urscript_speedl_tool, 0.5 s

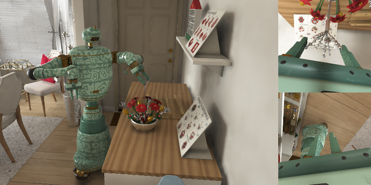R -475 645 1582, 1 100 0, -85 1 -53, 25. L 58 489 1562, 62 76 -20, 34 -3 94, 89. Base. Camera 1691, 1 35 94, 100 -2 0

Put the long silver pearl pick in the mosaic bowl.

speedl(in_tool([0.000, 0.000, 0.000, 0.00, 0.00, 0.00]), a=5) # right
rq_move(198) # right
speedl(in_tool([0.016, 0.000, 0.019, 0.00, 0.00, 0.00]), a=5) # left
rq_move(56) # left
set_base([0.000, 0.000, 0.000])
